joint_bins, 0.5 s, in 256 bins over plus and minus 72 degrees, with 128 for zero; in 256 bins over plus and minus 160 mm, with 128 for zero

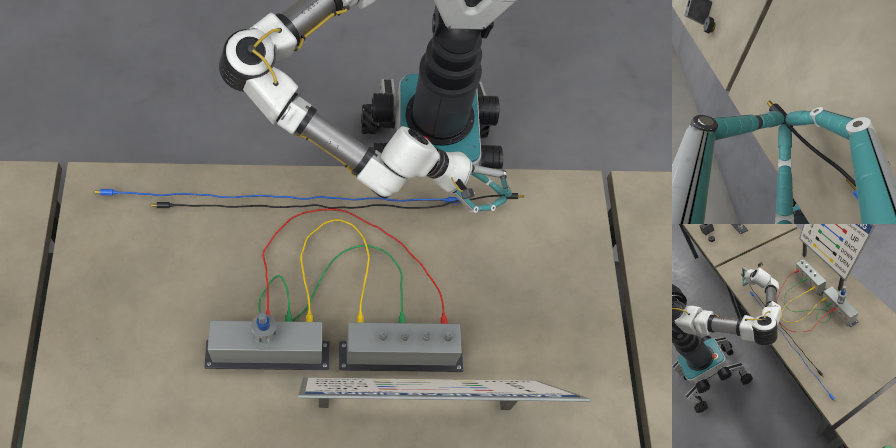R joints 104 50 -111 111 -50 34 -59, 493 61 61, -2 77 -64, 2 -64 -77, 4, tips 0 -7 198, 7 6 199, -7 5 199. Torso joints 222. Base. Camera 1355 -315 1703, -43 1 -90, -2 100 2

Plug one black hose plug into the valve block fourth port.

128 128 128 128 128 128 128 13 128 128 128 128 128 128 128 128 128 128 128 128 128
